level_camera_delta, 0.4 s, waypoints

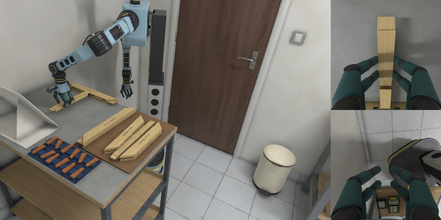R -266 1062 1884, 0 100 0, 83 0 -56, 20, tips 19 -18 131, 19 18 131, -19 18 131, -19 -18 131. L -526 742 1185, 1 100 0, -87 1 50, 23, tips 19 20 129, 19 -19 130, -19 -20 130, -19 20 130. Base. Camera 1634, 4 53 85, 100 -8 0

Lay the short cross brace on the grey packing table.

R501499500500500500501t500500500i500500500m500500500r500500500 L498514502500499501485t500474487i500542472m500542472r500459474 B500500500
